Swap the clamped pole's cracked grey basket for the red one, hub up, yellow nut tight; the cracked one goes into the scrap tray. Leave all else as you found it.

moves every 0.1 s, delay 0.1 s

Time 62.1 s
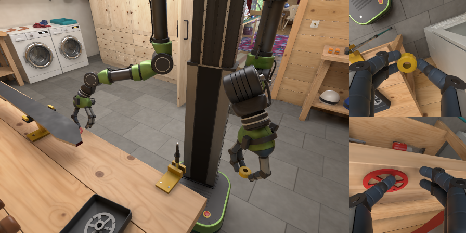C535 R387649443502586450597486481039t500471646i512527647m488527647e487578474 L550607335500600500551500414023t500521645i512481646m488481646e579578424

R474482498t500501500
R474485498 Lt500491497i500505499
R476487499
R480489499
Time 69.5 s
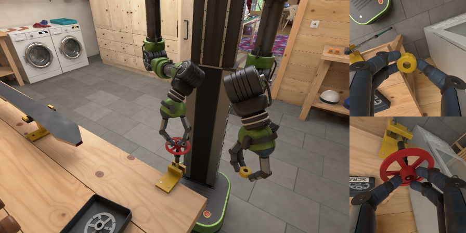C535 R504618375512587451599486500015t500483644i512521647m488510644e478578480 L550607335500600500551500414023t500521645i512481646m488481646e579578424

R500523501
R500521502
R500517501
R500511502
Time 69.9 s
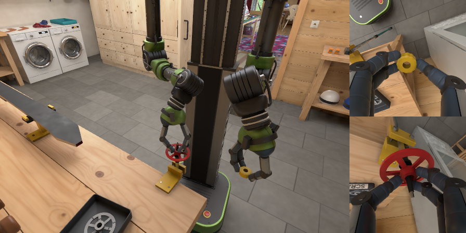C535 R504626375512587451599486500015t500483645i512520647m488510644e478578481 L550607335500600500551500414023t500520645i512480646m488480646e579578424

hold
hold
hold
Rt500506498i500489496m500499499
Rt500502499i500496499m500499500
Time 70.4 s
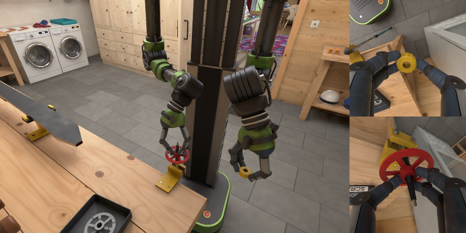C535 R504628375512587451599486500015t500483645i512520647m488510644e478578481 L550608335500600500551500414023t500520645i512480646m488480646e579578424

Rt500499500i500501500m500501500
Rt500498500i500503500m500503500
Rt500497500i500504500m500504500
Rt500496500i500504500m500505500
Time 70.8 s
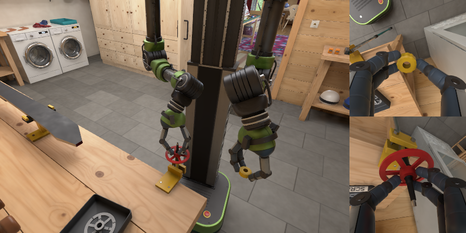C535 R504628375512587451599486500020t500480645i512522647m488511644e478578481 L550607335500600500551500414023t500520645i512480646m488480646e579578424

Rt500491500i500507500m500513501
Ri500504500m500513502
Rm500511502
Rm500507502
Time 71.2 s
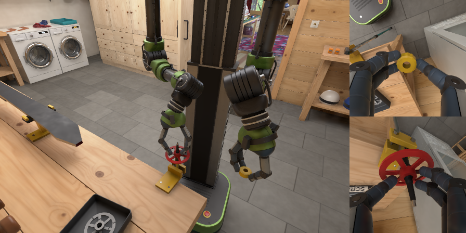C535 R504628375512587451599486500034t500473645i512527647m488521645e478578481 L550608335500600500551500414023t500520645i512480646m488480646e579578424

hold
Rt500500501m500502500
R500498501
R500489501
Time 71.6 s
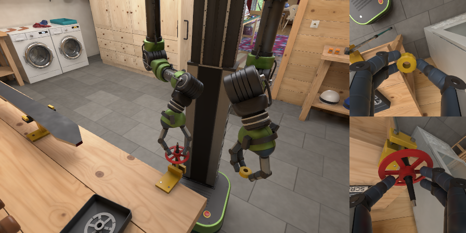C535 R504628375512587451599486500039t500471645i512528647m488528647e478578481 L550608335500600500551500414023t500520645i512480646m488480646e579578424

R500477501 L498499503
R500462500 L490500510
R497453502 L478501520500501500500
R483455510503501501500 L465502531500502500500
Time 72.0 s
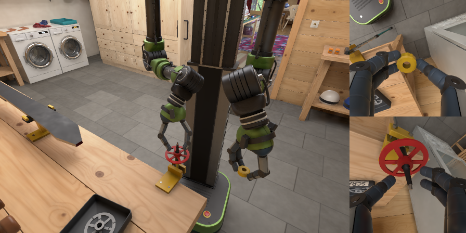C535 R504620375512586451599486500040t500471646i512528647m488528646e478578480 L549608337500600500551500414023t500520645i512480646m488480646e579578424

R465464520507503501500 L456503539500503500500
R448478529510504502500 L451503544500503500500
R438489534512505502500 L448504546500503500500i500505499m500510497
R434495537513505502500 L448503546501503500500t500489496i500506499m500511496
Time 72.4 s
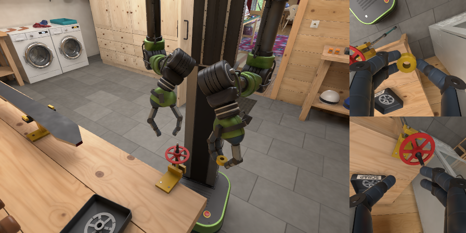C535 R492609382510590458599487496040t500471646i512528647m488528646e478578483 L535609349500600499549499413023t500520645i512480646m488480646e580578427

R433498538513506502500 L449504545501504500500t500487495i500508498m500512496
R433498537513506503500 L452503542m500513496
R434499537513506503500 L456503539501503501500
R434499537513506503500 L461503535501502501500
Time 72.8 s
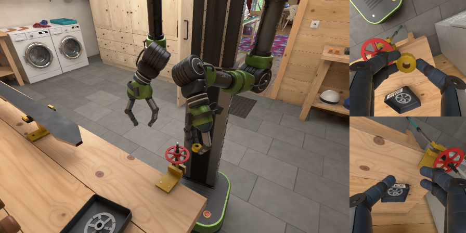C535 R470608394507595471599490489040t500471646i512528647m488528646e480577491 L518610363501600499546499411022t500520645i512480647m488480646e579578426

R435499537513506503500 L467502530501502501500
R438498535512505503500 L473502525500502500500
R442499533512505503500 L479501520t500492498i500505499m500510497
R447499529510505503500 L487500513
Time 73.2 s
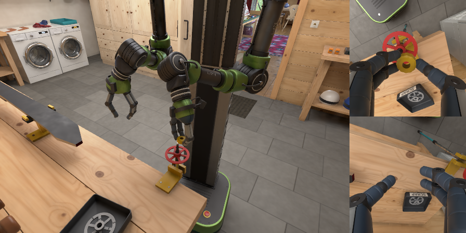C535 R449608406503599484598494482040t500471646i512528647m488528646e485576492 L507611373501600500543499410022t500520644i512480647m488480646e575578425

R452499526509504502500 L494499507501501501500
R459499523508504502500 Lt500491497
R465499520508503502500
R471499516506503502500 L501500501
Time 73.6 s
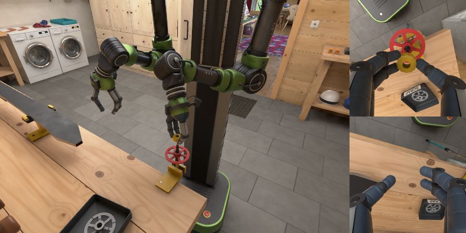C535 R432607416501600495597497476040t500471646i512528647m488528646e488577486 L505611375500600500543500409023t500520645i512480647m488480646e573578425

R477500513505502502500
R485500509
hold
hold
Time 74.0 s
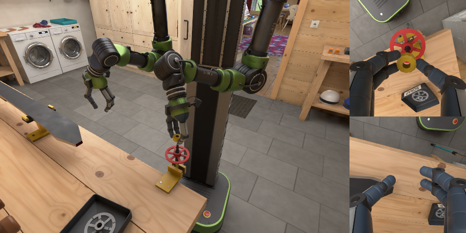C535 R426607419500600500597500474040t500471646i512528647m488528646e488577484 L504611375500600500542500409023t500520645i512480647m488480646e573578425

hold
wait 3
R502499500 L501499500
L502499500
hold
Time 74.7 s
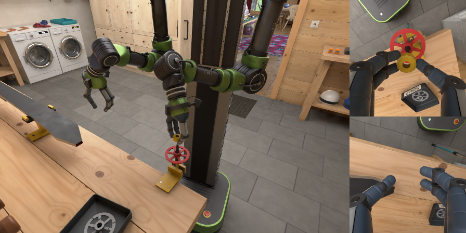C535 R426607419500600500597500474040t500471646i512528647m488528646e488577484 L505611375500600500542500409023t500520645i512480647m488480646e573578425

hold
hold
L501506500
L501513499
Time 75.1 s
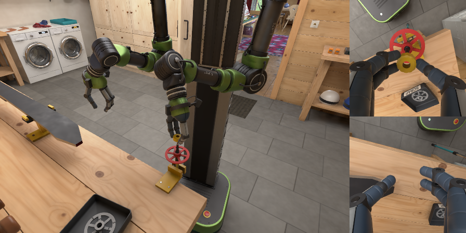C535 R426607419500600500597500474040t500471646i512528647m488528646e488577484 L505611375500600500542500409023t500520645i512480647m488480646e573578425

L501519499
L501522499
L501523500
L501523501
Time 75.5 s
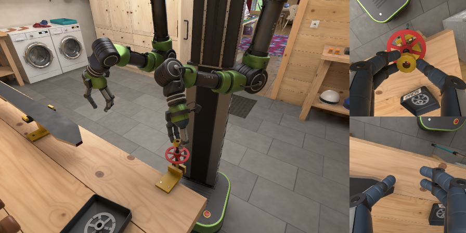C535 R426607419500600500597500474040t500471646i512528647m488528646e488577484 L505618374500600500543500409023t500520645i512480647m488480646e575578425

L501519501
L501515501499503500500
L501510501499516500500
L501505501500532500500
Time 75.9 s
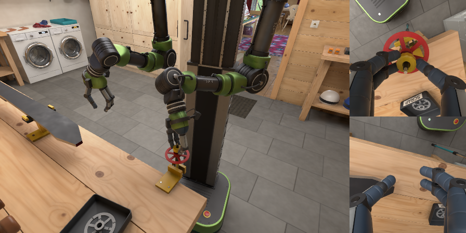C535 R426607419500600500597500474040t500471646i512528647m488528646e488577484 L505624375500600500538500408023t500520645i512480647m488480646e576578426

L501502500500544501500i500507497m500511496
L501501500500549501500i500507498
L502501500499551501500t500490497i500508498m500511497
L502501500499548500500t500488496i500509498m500513496
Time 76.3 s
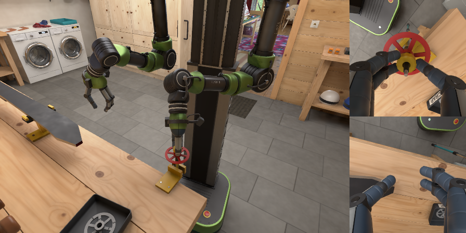C535 R426607419500600500597500474040t500471646i512528647m488528646e488577484 L505624375500600501488501401023t500520645i512480646m488481646e584578429

L502501500499535500500
hold
L502501500499508501500i500509497
hold
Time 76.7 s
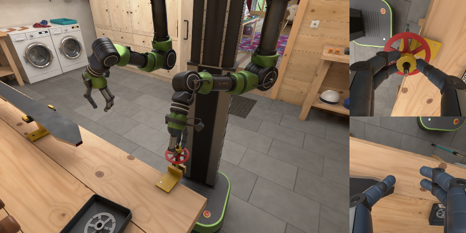C535 R426607419500600500597500474040t500471646i512528647m488528646e488577484 L504624375500600500459500409022t500520645i512481647m488481646e587578431

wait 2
Lt500494498i500504499m500507498
Lt500501500i500500501m500501500
Lt500502500i500499500m500499500
Lt500503500i500497500m500497500
Lt500503500i500496499m500496500
